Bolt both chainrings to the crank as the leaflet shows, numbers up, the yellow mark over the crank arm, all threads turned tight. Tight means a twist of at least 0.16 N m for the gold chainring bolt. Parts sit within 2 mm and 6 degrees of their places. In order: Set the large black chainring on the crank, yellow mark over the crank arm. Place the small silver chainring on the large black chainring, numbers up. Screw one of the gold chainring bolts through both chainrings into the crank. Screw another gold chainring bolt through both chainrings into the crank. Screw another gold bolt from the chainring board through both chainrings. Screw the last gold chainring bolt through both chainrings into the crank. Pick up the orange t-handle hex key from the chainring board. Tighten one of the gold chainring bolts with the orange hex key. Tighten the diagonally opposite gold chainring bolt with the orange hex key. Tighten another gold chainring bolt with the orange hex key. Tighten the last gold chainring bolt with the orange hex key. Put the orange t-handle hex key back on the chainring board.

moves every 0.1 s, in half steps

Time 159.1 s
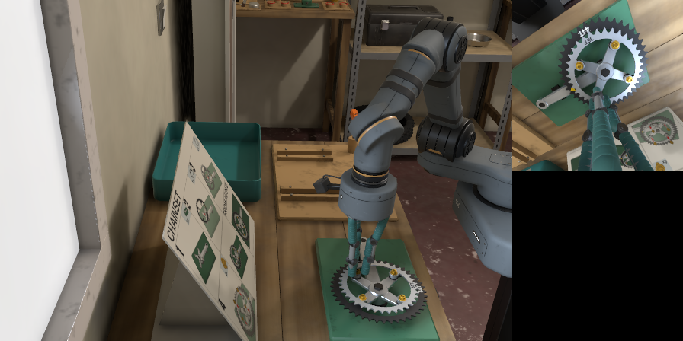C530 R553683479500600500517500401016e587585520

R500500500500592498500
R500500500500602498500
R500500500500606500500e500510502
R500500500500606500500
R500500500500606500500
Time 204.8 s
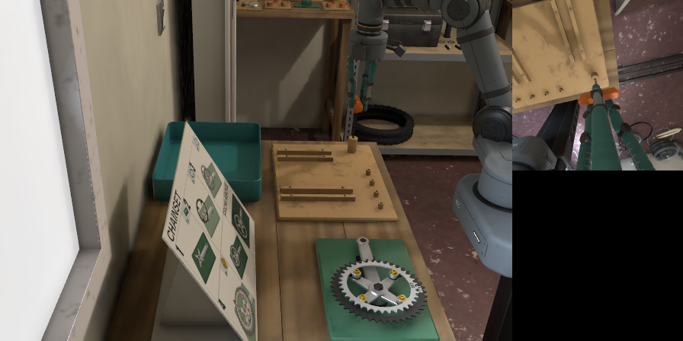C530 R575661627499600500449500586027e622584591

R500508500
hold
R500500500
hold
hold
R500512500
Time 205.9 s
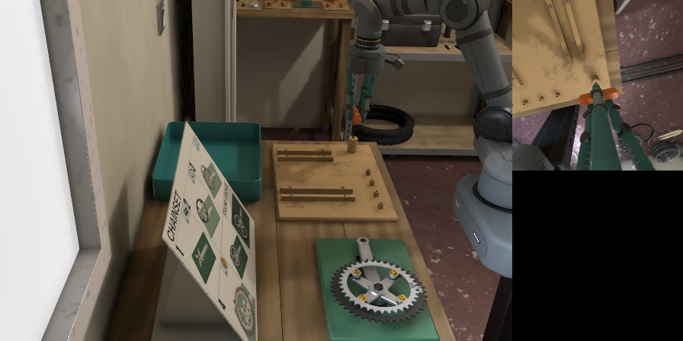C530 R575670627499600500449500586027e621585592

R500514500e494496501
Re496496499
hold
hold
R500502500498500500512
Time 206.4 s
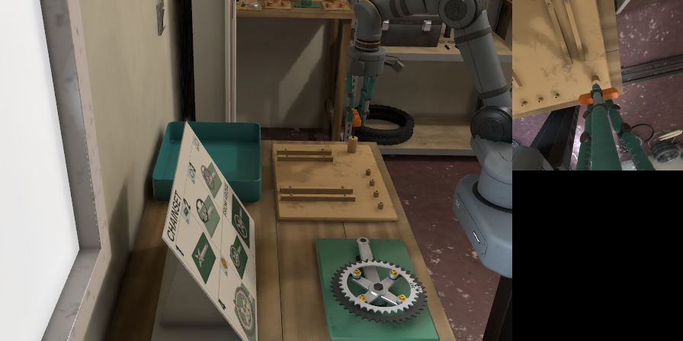C530 R575671627499600500449500586027e620584592

hold
hold
hold
R500498500500500500521
R500484500
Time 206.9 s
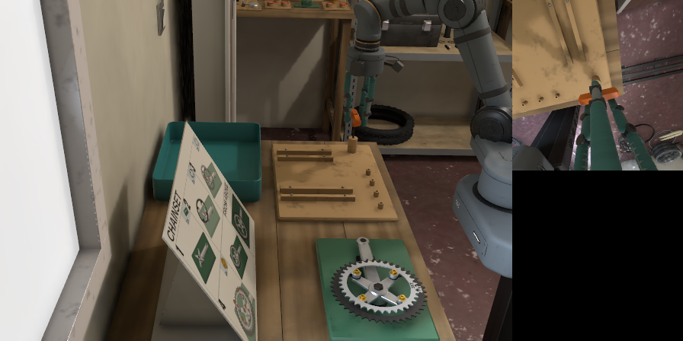C530 R575671627499600499449500586046e620584592

R500466500502500500500
R500446502507500504500
R498434502513500507500
R497434505520500510500
R494442509528500514500
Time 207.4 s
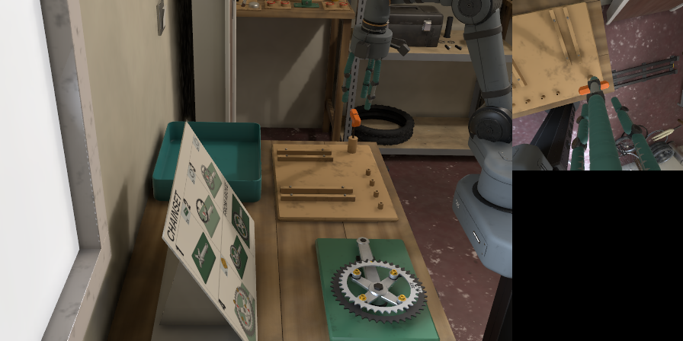C530 R575656628493599512449486585061e626580586

R495450513532500515500
R493452513531500516500
R491454515529500516500
R491458516526500513500
R491466515519500508500
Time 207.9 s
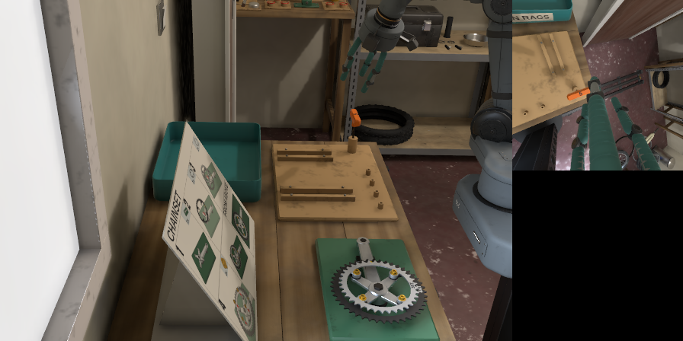C530 R573643632479590538453457577061e638576575

R494474511511500504500
R495486505505500503500
hold
hold
hold
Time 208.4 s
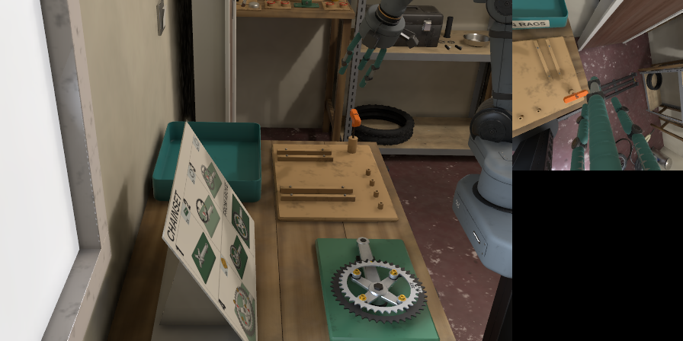C530 R572641633478588541454453576061e639576574

hold
hold
hold
hold
hold
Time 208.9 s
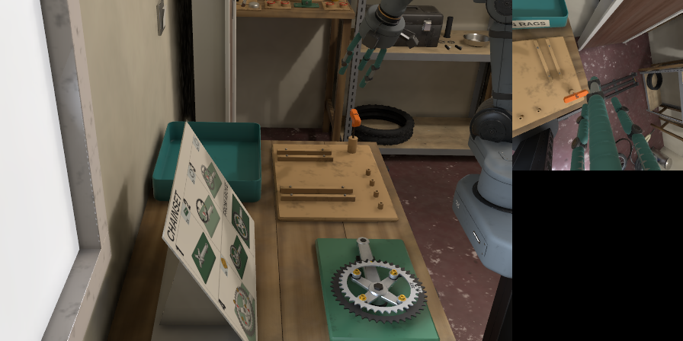C530 R572641633478588541454453576061e639576574

done
